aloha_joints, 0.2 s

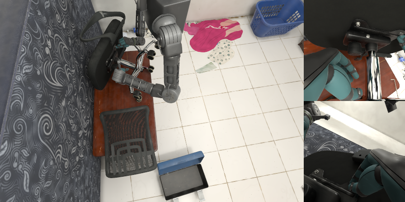R joints -12 36 -65 91 -132 -83 125, 295 -111 684, 99 10 -10, 7 23 97, 0, tips 16 41 124, 17 51 124, 7 45 63, -10 43 56. L joints 2 41 -35 115 64 -73 33, 287 96 667, -69 -38 -62, -73 42 55, 22, tips 15 -29 124, 21 -66 126, 4 -66 125, -12 -66 122. Torso joints 243. Base. Camera 322 794 1839, -12 -32 -94, -95 32 1
[0.038, 0.714, -0.618, 2.008, 1.118, -1.279, 0.573, 0.23, 0.015, -0.029, 0.124, 0.021, -0.066, 0.126, 0.004, -0.066, 0.125, -0.012, -0.066, 0.122, -0.206, 0.622, -1.137, 1.581, -2.308, -1.457, 2.177, 0.00, 0.016, 0.041, 0.124, 0.017, 0.051, 0.124, 0.007, 0.045, 0.063, -0.010, 0.043, 0.056, 0.243, 0.000, 0.000, 0.000]

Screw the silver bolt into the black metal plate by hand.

[0.042, 0.707, -0.621, 2.004, 1.115, -1.280, 0.574, 0.23, 0.015, -0.028, 0.124, 0.021, -0.066, 0.126, 0.004, -0.066, 0.124, -0.012, -0.066, 0.122, -0.129, 0.498, -1.151, 1.353, -2.368, -1.714, 2.404, 0.00, 0.016, 0.051, 0.121, 0.018, 0.045, 0.122, 0.007, 0.045, 0.062, -0.010, 0.042, 0.056, 0.243, 0.000, 0.000, 0.000]
